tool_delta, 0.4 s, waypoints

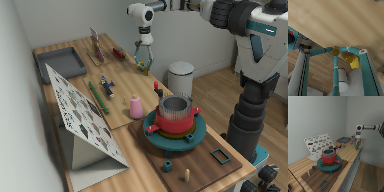R -17 591 1088, 0 100 0, -53 0 85, 20, tips 0 -17 198, 13 8 199, -14 9 199. Base. Camera 648, -3 58 81, 100 5 0

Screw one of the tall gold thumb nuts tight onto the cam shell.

R501499435500500500485t500514495i482490493m519489492
